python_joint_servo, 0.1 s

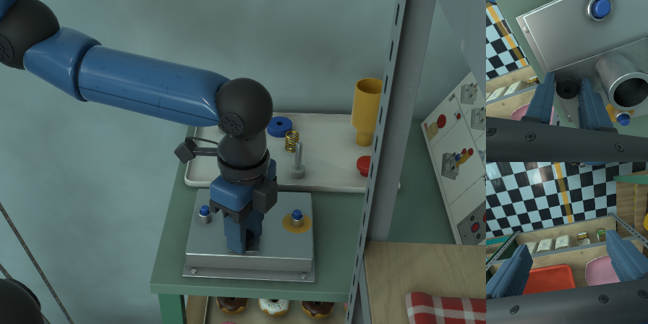R joints 20 -12 119 0 -107 -20, 341 -310 161, 0 0 -100, 0 100 0, 94. L joints -16 7 81 0 -88 -14, 461 108 60, 0 0 -100, 50 87 0, 32. Torso joints 845. Base. Camera 518 -504 682, -7 78 -62, 100 9 -1
right.servo_j([0.348, -0.203, 2.074, 0.000, -1.871, -0.348])
right.gripper.move(0.094)
left.servo_j([-0.278, 0.118, 1.412, -0.005, -1.530, -0.246])
left.gripper.move(0.032)
torso.move(0.845)
base.move(0.000, 0.000, 0.000)

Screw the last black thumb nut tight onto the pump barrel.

left.servo_j([-0.278, 0.120, 1.410, -0.005, -1.530, -0.068])
left.gripper.move(0.000)
